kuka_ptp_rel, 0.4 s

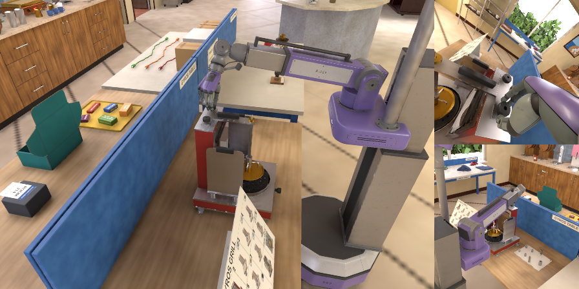R joints -11 101 134 32 -83 -61, 659 229 419, 0 0 -100, 28 96 0, 25, tips 15 27 122, 24 68 123, 6 67 124, -9 31 78, -18 32 70. Torso joints 707. Base. Camera 401 1303 1021, 18 -79 -59, -98 -21 -1

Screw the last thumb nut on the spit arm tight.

PTP_REL {A1 -3.32, A2 0.83, A3 -42.9, A4 -13.78, A5 12.95, A6 29.91}
GRIP(8.2)
SET_thumb({thumb_x 2.8, thumb_y 19.8, thumb_z -7.0})
SET_index({index_x -1.7, index_y -7.7, index_z -1.8})
SET_middle({middle_x 0.1, middle_y -9.1, middle_z -4.0})
SET_ring({ring_x 0.0, ring_y -0.8, ring_z -3.3})
SET_little({little_x 0.8, little_y -0.8, little_z -4.3})
